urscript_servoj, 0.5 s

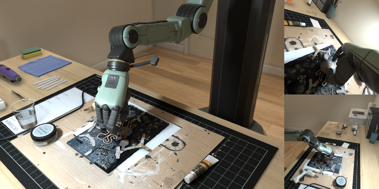R joints 1 36 65 14 -66 -28, 803 46 36, 3 -4 -100, 91 41 1, 17, tips 22 31 129, 23 82 131, 8 52 89, -13 48 80. Torso joints 591. Camera 1190 528 506, -62 -60 -51, -67 74 -6
servoj([0.0212, 0.6289, 1.1281, 0.2524, -1.1475, -0.4893])
rq_move(216)
set_thumb([0.022, 0.031, 0.129])
set_index([0.023, 0.082, 0.131])
set_middle([0.008, 0.052, 0.089])
set_ring([-0.013, 0.048, 0.080])
set_torso([0.591])

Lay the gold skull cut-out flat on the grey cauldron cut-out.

servoj([0.0271, 0.5385, 1.4953, 0.2363, -1.4193, -0.4251])
set_thumb([0.022, 0.030, 0.129])
set_index([0.023, 0.081, 0.131])
set_middle([0.008, 0.053, 0.089])
set_ring([-0.013, 0.048, 0.079])
